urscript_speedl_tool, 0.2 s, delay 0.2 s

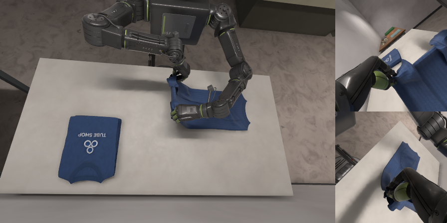R 119 735 449, -30 95 0, 95 30 -2, 0, tips 12 35 125, 20 48 125, 4 51 125, -13 48 122, -28 49 109. L 114 735 225, -31 95 0, 95 31 -2, 3, tips 15 -34 126, 25 -51 126, 4 -53 127, -13 -48 122, -28 -49 109. Base. Camera 1740, 9 95 31, 100 -10 0

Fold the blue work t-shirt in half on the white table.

speedl(in_tool([-0.001, 0.054, -0.062, 0.15, 0.00, 0.00]), a=5) # right
rq_move(255) # right
set_thumb([0.000, 0.000, 0.000]) # right
set_index([0.000, 0.000, 0.000]) # right
set_middle([0.000, 0.000, 0.000]) # right
set_ring([0.000, 0.000, 0.000]) # right
set_little([0.000, 0.000, 0.000]) # right
speedl(in_tool([-0.002, 0.052, -0.063, 0.12, -0.01, 0.00]), a=5) # left
rq_move(255) # left
set_thumb([0.000, 0.000, 0.000]) # left
set_index([0.000, 0.000, 0.000]) # left
set_middle([0.000, 0.000, 0.000]) # left
set_ring([0.000, 0.000, 0.000]) # left
set_little([0.000, 0.000, 0.000]) # left
set_base([0.000, 0.000, 0.00])
